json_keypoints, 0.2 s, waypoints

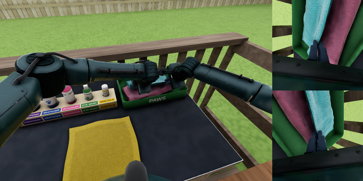R 655 -164 60, 60 15 -78, 76 20 62, 4. L 617 -13 61, 59 16 -79, -76 -20 -61, 4. Base. Head 0 42. Camera 113 0 482, 74 0 -67, 0 -100 0
{"right": {"points": [582.2, -181.9, 153.5, 645.5, -166.5, 52.0, 663.9, -161.6, 67.1]}, "left": {"points": [546.3, -31.7, 155.7, 608.2, -15.2, 53.5, 626.7, -10.3, 68.4]}, "base": [0.0, 0.0, 0.000], "head": [-0.001, 0.731]}

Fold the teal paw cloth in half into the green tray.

{"right": {"points": [574.0, -184.6, 147.5, 637.6, -169.4, 46.1, 655.7, -164.6, 61.0]}, "left": {"points": [538.4, -33.1, 149.7, 600.2, -16.2, 47.5, 618.6, -11.4, 62.3]}, "base": [-0.1, 0.2, 0.000], "head": [-0.004, 0.733]}
